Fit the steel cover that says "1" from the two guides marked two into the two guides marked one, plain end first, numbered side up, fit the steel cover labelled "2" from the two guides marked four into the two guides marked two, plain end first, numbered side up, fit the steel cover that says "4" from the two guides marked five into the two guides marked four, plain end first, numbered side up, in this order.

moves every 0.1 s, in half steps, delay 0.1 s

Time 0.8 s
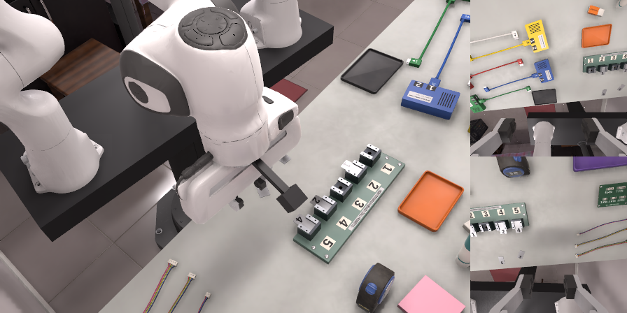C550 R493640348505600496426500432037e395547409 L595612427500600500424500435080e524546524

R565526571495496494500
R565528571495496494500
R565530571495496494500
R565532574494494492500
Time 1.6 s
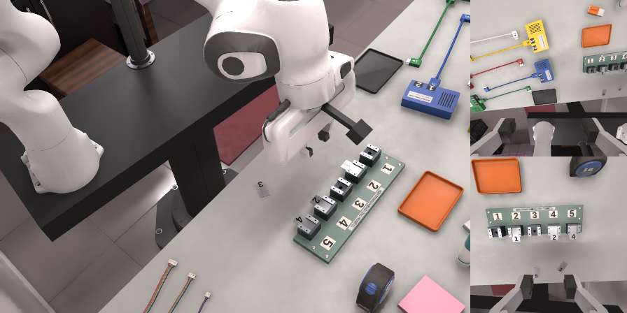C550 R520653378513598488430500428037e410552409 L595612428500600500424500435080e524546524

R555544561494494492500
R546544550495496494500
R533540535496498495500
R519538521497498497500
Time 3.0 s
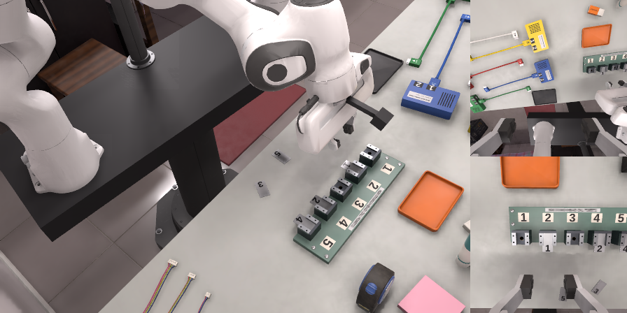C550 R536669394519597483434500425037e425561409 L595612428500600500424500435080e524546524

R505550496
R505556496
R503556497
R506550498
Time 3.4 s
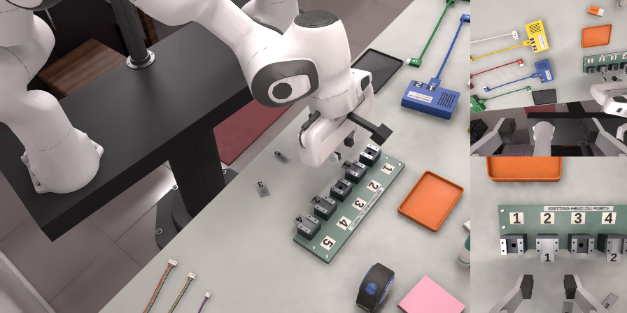C550 R536678394519597483433500426037e431566407 L595613427500600500424500435080e524546524

R505540496
R503524497
R503510497
R502504499
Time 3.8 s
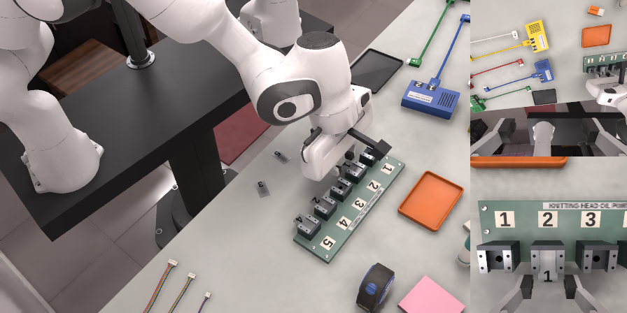C550 R537688393519597483433500426037e435571407 L595612428500600500424500435080e524546524

hold
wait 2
R500500500500500500463
hold
hold
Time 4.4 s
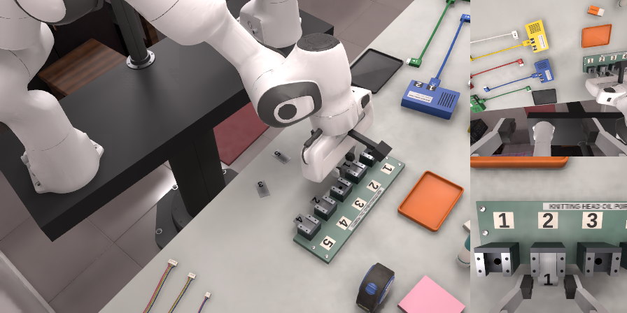C550 R538688393519597483433500426037e435571407 L595612428500600500424500435080e524546524

hold
hold
hold
R498500501
R495500504
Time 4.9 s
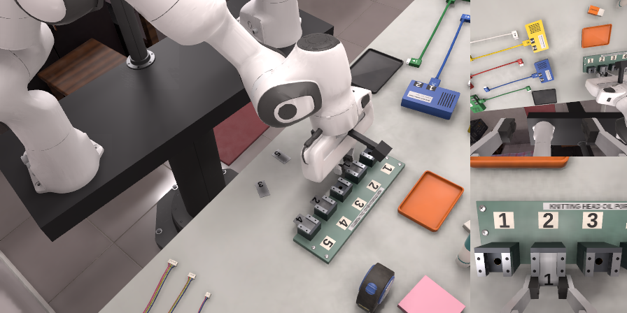C550 R538689393519597483433500426021e436571407 L595612428500600500424500435080e524546524

R489500509
R483500514
R478500518
R478500520
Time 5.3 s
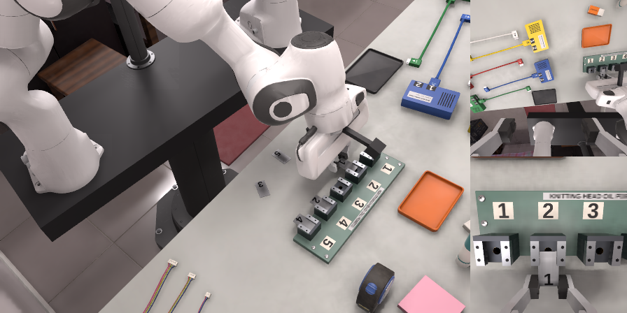C550 R535689395519597483433500425021e435570408 L595613428500600500424500435080e524546524

R486500521
R502500524
R518500532
R534500539
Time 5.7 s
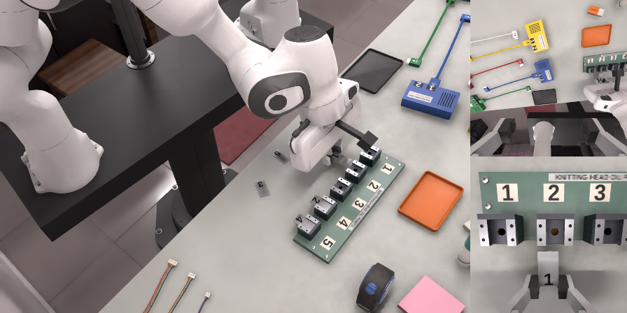C550 R533688400519597483433500426021e433568410 L595612428500600500424500435080e524546524

R540500534
R536500525
R523500515
L500500500
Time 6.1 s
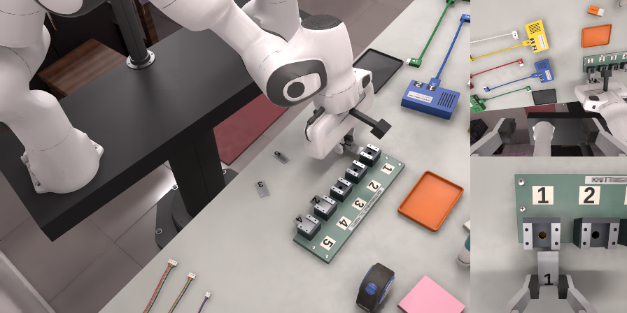C550 R541689407519597483433500426021e437572412 L595612427500600500424500435080e524546524

hold
hold
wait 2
R502500499
R505500496
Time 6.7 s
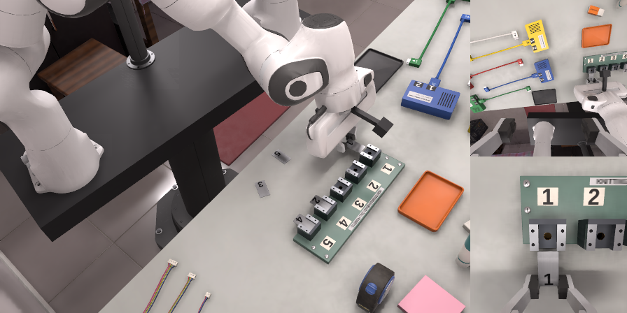C550 R542689408519597483433500426021e438573413 L595612428500600500424500435080e524546524

R505500496
R505500496
R508500494
R508500491
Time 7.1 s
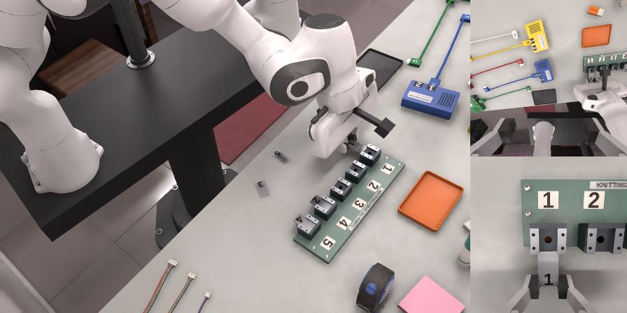C550 R542688407519597483433500426021e438573412 L595612427500600500424500435080e524546524

R507500492
R508500494
R509500492
R508500491
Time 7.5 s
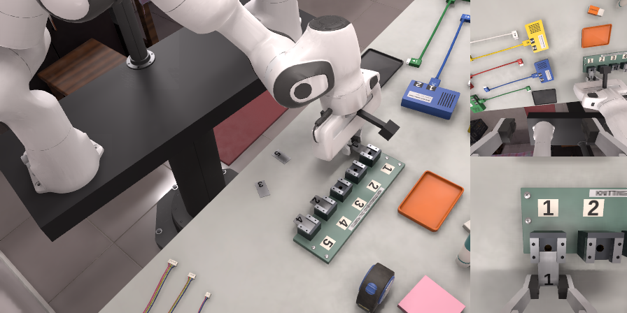C550 R544689405519597483433500426021e439574411 L595612428500600500424500435080e524546524

R508500491
R508500491
R508500491
R505500493
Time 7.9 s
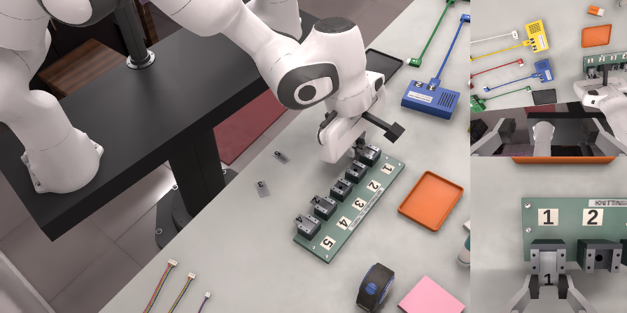C550 R546689403519597483433500426021e440575411 L595612428500600500424500435080e524546524

hold
hold
R500500500
hold
hold
hold
R500500500500500500516
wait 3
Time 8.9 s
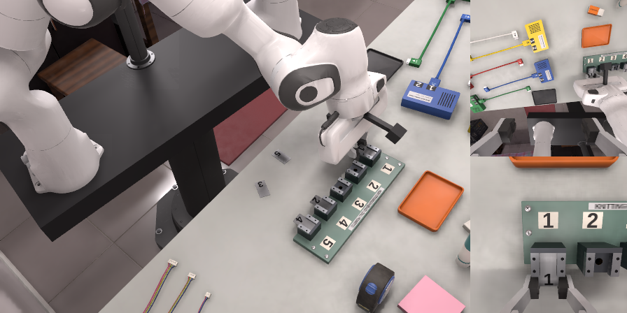C550 R547689403519597483433500426021e440576411 L595612427500600500424500435080e524546524

hold
hold
R498496501
R495488504
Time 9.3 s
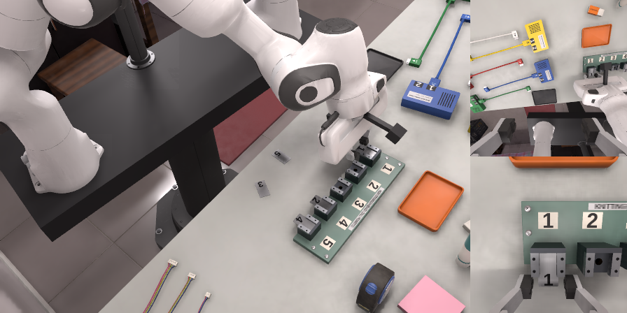C550 R547689403519597483433500426037e440576411 L595612427500600500424500435080e524546524

R487480500
R474476493
R460480476
R446486456
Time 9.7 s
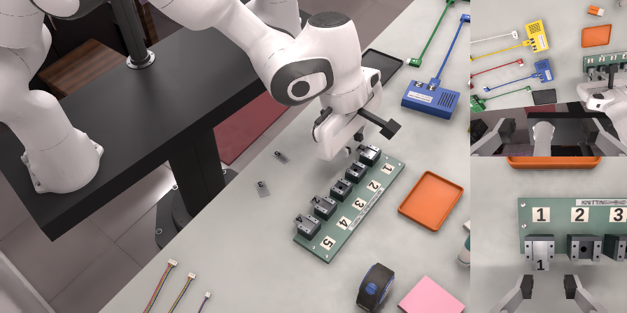C550 R543685403519597483433500426037e437572411 L595613427500600500424500435080e524546524

R437494441
R436498433
R439500434
R439502431
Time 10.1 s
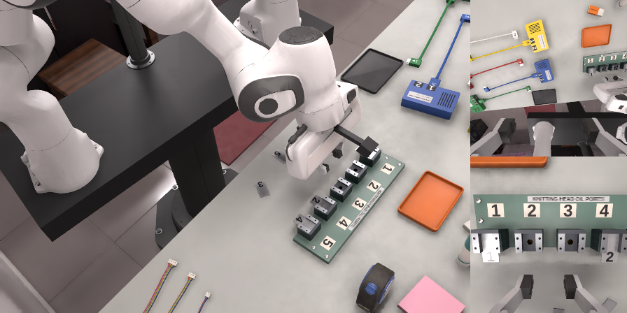C550 R529683389520596483433500425037e429565407 L595612428500600500424500435080e524546524

R444504437
R461508449
R480514462
R496524473
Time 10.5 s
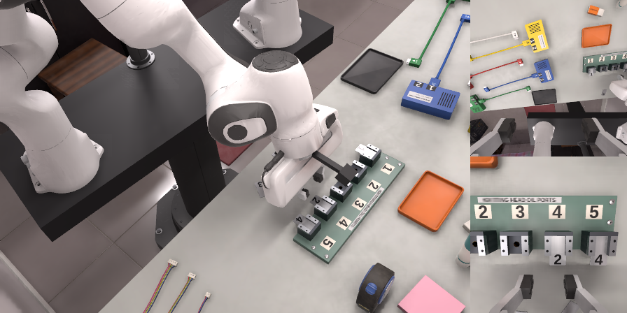C550 R519684377520597483433500425037e424562403 L595612428500600500424500435080e524546524

R505526483
R508518491
R506508495
hold
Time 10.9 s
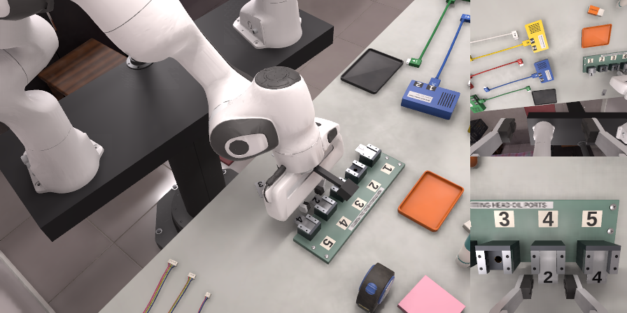C550 R519688373519597483433500426037e426565400 L595612427500600500424500435080e524546524

R500502500
hold
hold
R500500500500500500463
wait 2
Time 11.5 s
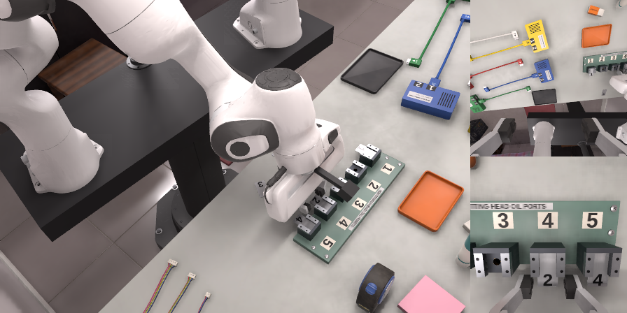C550 R520689373519597483433500426037e427565400 L595612428500600500424500435080e524546524

hold
R500500500
hold
R498500501
R495500504
R489500509
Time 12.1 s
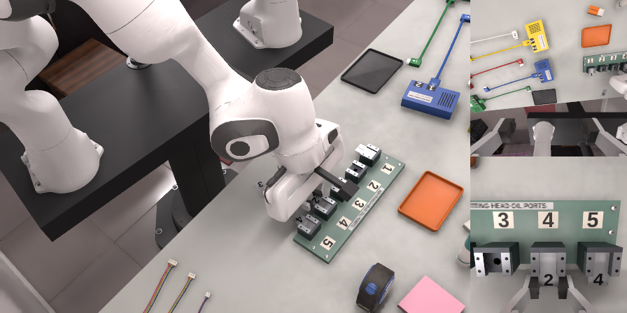C550 R519689373519597483433500426021e427565400 L595612427500600500424500435080e524546524

R484500515
R481500518
R479498519
R485500520
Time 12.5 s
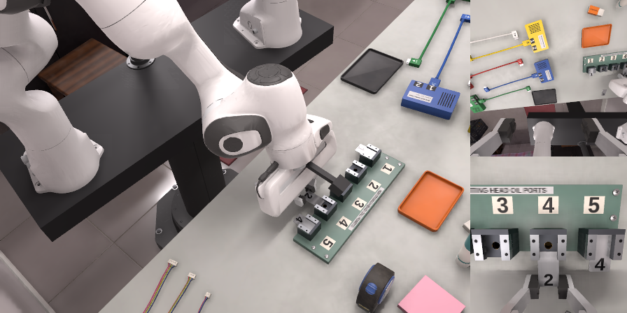C550 R516689376519597483433500426021e426563402 L595612427500600500424500435080e524546524

R500500526
R520500538
R540500553
R555500561
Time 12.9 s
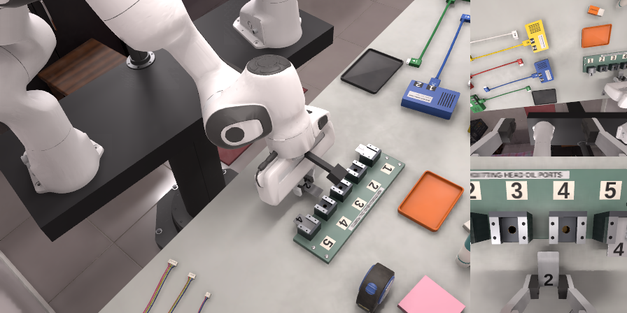C550 R518689384519597483433500426021e426563405 L595612427500600500424500435080e524546524

R561500559
R557500552
R544498539
R529498523
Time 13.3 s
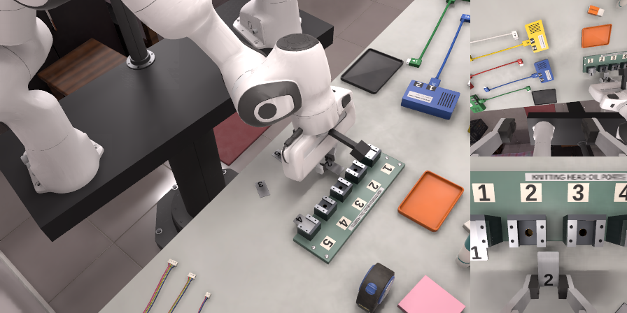C550 R530689396519597483433500426021e432567409 L595613427500600500424500435080e524546524

R512500508
hold
hold
R500500500
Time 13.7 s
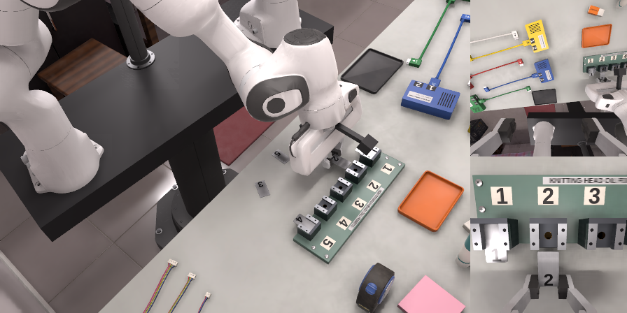C550 R532689398519597483433500426021e433568410 L595612428500600500424500435080e524546524

hold
R502500499
R505500496
R505500496
R505500496
R506500495
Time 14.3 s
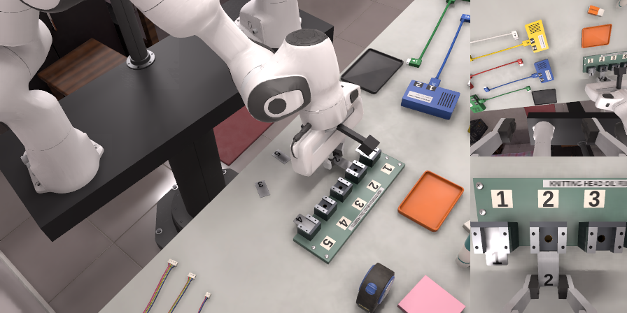C550 R533689397519597483433500426021e434569410 L595612427500600500424500435080e524546524

R508500491
R508500491
R508500494
R509500492
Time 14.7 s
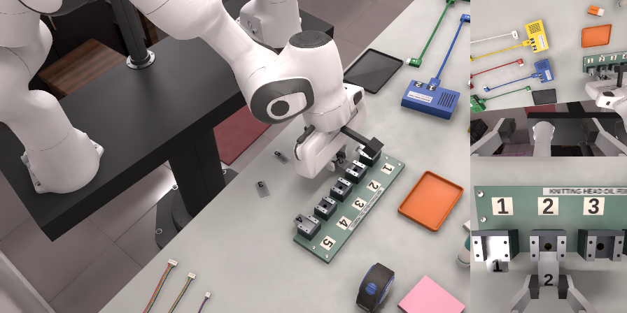C550 R535689396519597483433500426021e434570409 L595612427500600500424500435080e524546524

R509500492
R508500491
R507500492
R507500492
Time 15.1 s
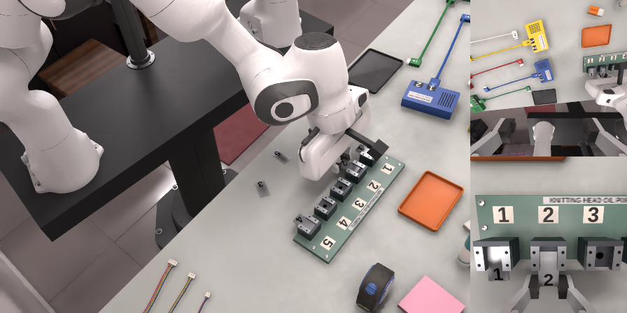C550 R537689394519597483433500426021e435571408 L595612427500600500424500435080e524546524

R508500494
hold
hold
R500500500500500500500
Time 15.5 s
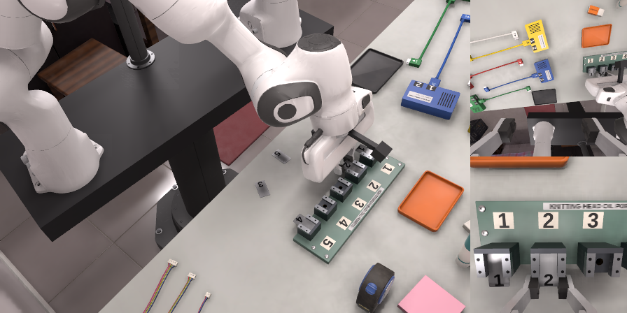C550 R538689393519597483433500426021e436571408 L595612427500600500424500435080e524546524

hold
hold
hold
R500500500500500500516
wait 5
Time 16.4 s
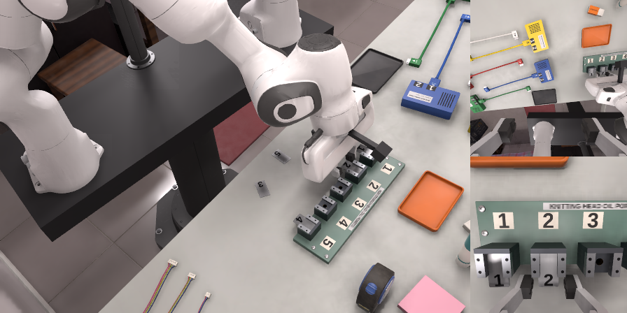C550 R538689393519597483433500426037e436571408 L595612427500600500424500435080e524546524

R500498500
R496490501
R488480502
R476476496
R463478483
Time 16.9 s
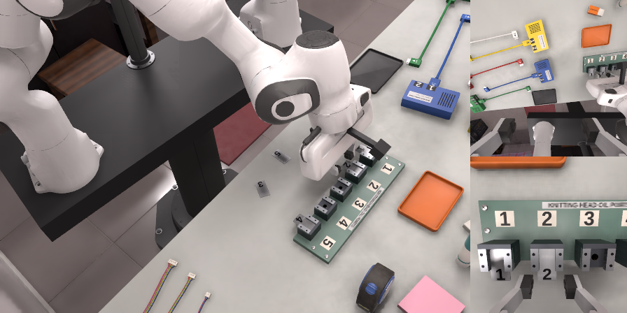C550 R537686393519597483433500426037e434570408 L595612427500600500424500435080e524546524

R447486460500500500500
R438492442
R436498433
R439500434
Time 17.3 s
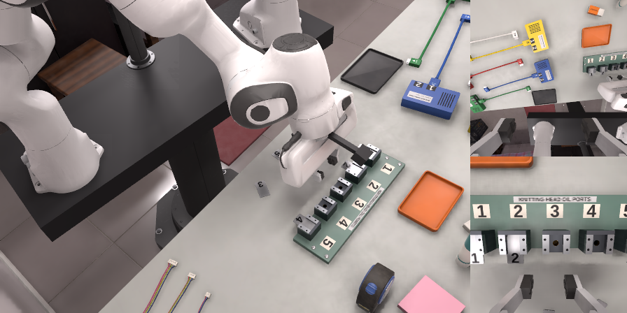C550 R526683385519597483433500426037e427563406 L595612428500600500424500435080e524546524

R439500434
R442502434
R459506446
R476514460
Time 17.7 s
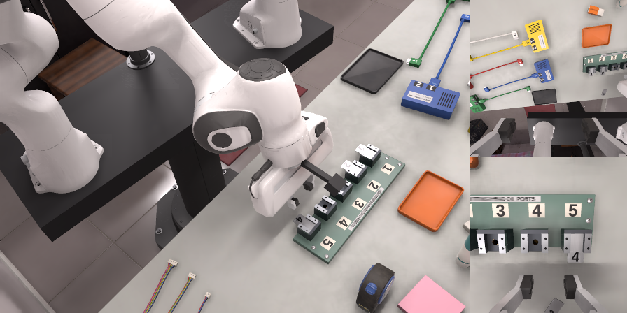C550 R512683371520597483433500426037e420560402 L595612427500600500424500435080e524546524

R493522472
R504526479 L500500500
R508520488
R506510495
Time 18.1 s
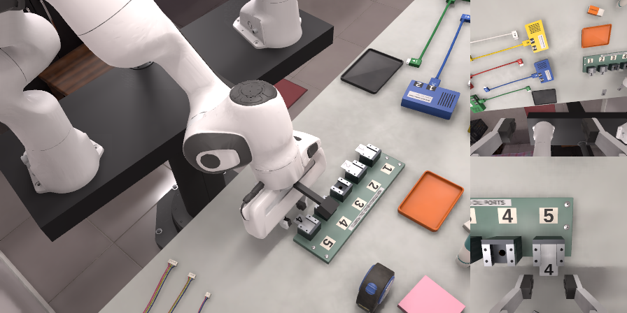C550 R510687364519597483433500426037e422562398 L595612427500600500424500435080e524546524

hold
hold
hold
R500500500500500500463
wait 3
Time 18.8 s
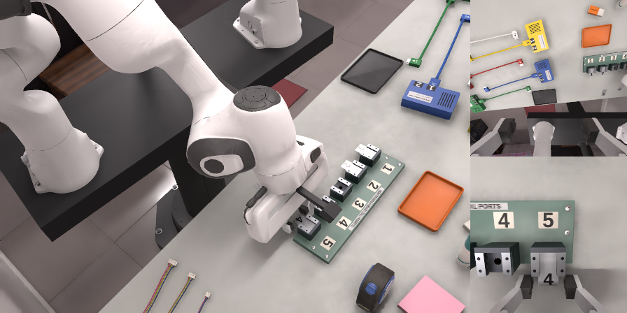C550 R511689363519597483433500426037e423563397 L595612428500600500424500435080e524546524

hold
hold
hold
R495500504
R492500509
